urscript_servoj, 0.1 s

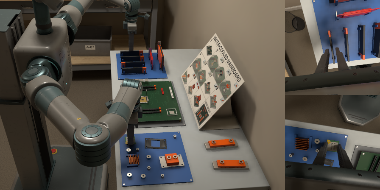R joints 102 58 -103 137 -88 84 -108, 422 -265 880, 0 0 -100, -11 99 0, 34. L joints 114 82 -107 132 97 -93 56, 403 424 923, 0 0 -100, 11 -99 0, 23. Torso joints 616. Base. Camera 444 -1229 1863, 2 79 -61, 100 0 4
servoj([1.7768, 1.0141, -1.7949, 2.3933, -1.5304, 1.4590, -1.8896]) # right
rq_move(187) # right
servoj([1.9888, 1.4260, -1.8600, 2.2977, 1.6976, -1.6252, 0.9718]) # left
rq_move(209) # left
set_torso([0.616])
set_base([0.000, 0.000, 0.0000])

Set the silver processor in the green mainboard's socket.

servoj([1.7992, 1.0088, -1.7794, 2.3901, -1.4957, 1.4740, -1.8806]) # right
rq_move(197) # right
set_base([0.000, 0.000, -0.0001])
